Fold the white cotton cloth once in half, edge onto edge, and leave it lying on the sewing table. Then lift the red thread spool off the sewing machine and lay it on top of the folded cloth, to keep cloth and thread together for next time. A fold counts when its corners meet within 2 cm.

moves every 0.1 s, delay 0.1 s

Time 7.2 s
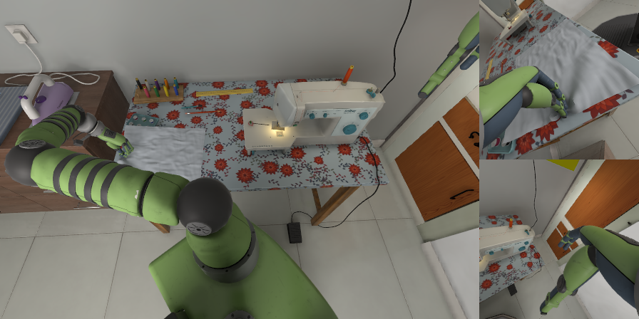C559 R589569333500600500579500562118t515472641i523610644m506610644e566524221 L366714387488599500401488500000t515467646i523456643m506455643e382613314

L512475499
L511478499
L509484500
L505491500
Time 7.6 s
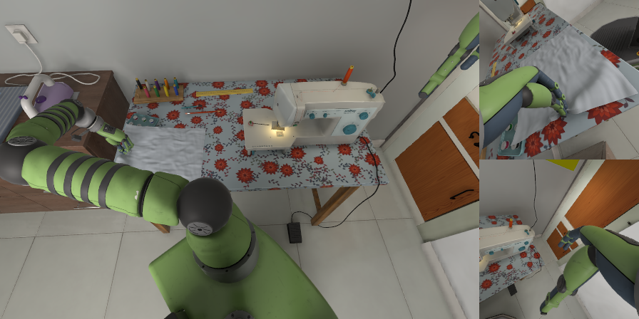C559 R589569333500600500579500562118t515472641i523610644m506610644e566524221 L370707387488599500401488500000t515466646i523456643m506455644e382607312

hold
L501498499
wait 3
L504495499
L508491499
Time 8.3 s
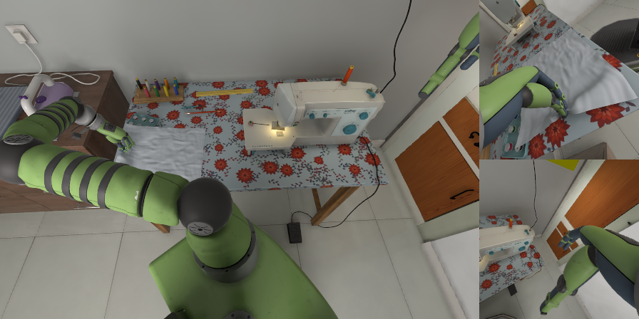C559 R589569333500600500579500562118t515472641i523610644m506610644e566524221 L371705387488599500401488500000t515466646i523456643m506455644e382605311

L515482499500500499500
L521474500
L529467500e505472495
L535465500500500498500e507468495
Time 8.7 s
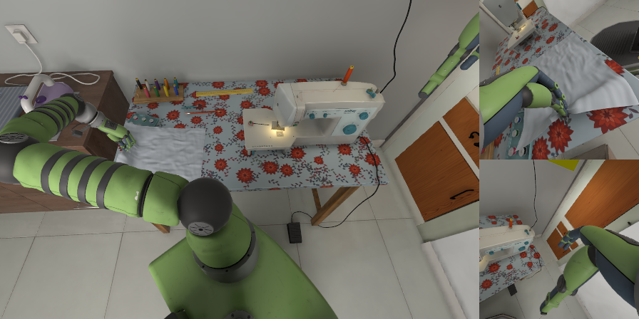C559 R589569333500600500579500562118t515472641i523610644m506610644e566524221 L375700387489599500401489500000t515466646i523456643m506455644e383601310

L541467499e508468495
L545472499500500497500
L549478499
L551485499500500497500
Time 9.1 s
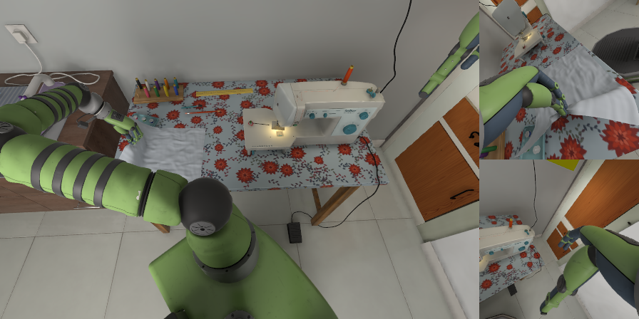C559 R589568333500600500579500562118t515472641i523610644m506610644e566524221 L386690387490600500400490500000t515466646i523456643m506455644e385589308

L553492499
L553499499500500497500
L552506499500500497500
L551511499500500497500
